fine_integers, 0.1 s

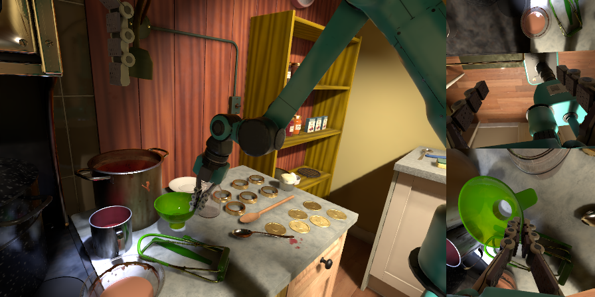R 588 -152 88, 28 10 -95, -90 -33 -30, 3. L 428 205 439, 0 0 -100, 0 -100 0, 116. Camera 164 284 457, 59 -75 -30, -78 -63 6
58769,-15206,8805,-23592,16512,-2546,321,42803,20463,43876,-31395,3,-33,11600

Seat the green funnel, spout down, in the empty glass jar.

58313,-15977,13762,-23569,16502,-2580,5,42770,20471,43887,-31406,4,-25,11600
